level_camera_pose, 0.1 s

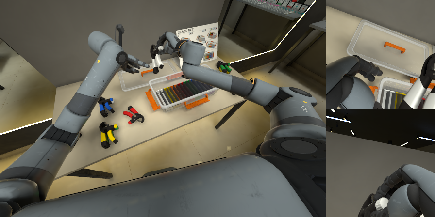R -17 303 575, -60 69 41, -6 -55 83, 16, tips 16 28 123, 25 60 124, 6 60 124, -14 43 56. L -112 365 503, 78 59 18, 58 -59 -56, 96, tips 17 10 123, 29 -104 124, 6 -105 124, -13 -40 66. Base. Camera 657, 0 83 56, 100 0 0
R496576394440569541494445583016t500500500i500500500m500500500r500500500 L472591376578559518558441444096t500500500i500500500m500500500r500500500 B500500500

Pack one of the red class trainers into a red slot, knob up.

R495580393448579533484454587001t504529489i499485494m500485493 L468598372575565507549452427096i500500499m500500501
